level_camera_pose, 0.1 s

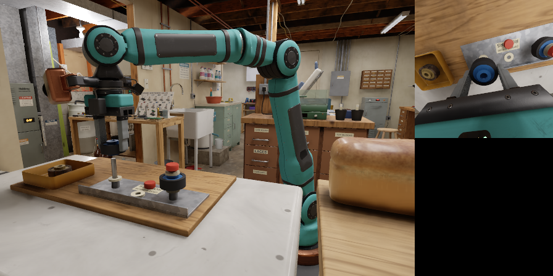R -232 126 561, 1 100 0, 92 0 -40, 57. Camera 206, 0 19 98, 100 1 0
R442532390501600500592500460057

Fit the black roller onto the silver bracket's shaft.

R442532390500600500592500460047
